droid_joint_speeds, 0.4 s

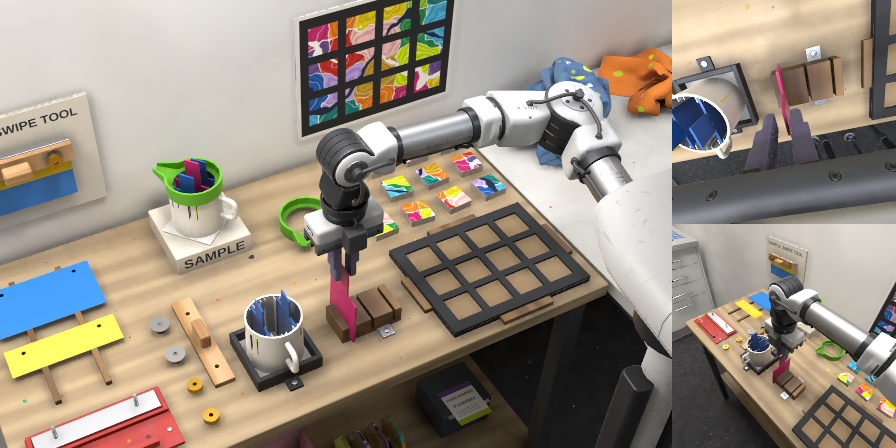R joints 6 101 -84 102 -78 94 -91, 585 356 960, 0 0 -100, 14 -99 0, 15. Torso joints 600. Camera -417 731 2061, 69 -25 -68, -34 -94 1

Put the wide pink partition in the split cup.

[0.00, 0.00, 0.00, 0.00, 0.00, 0.00, 0.00, 0.94, 0.000]
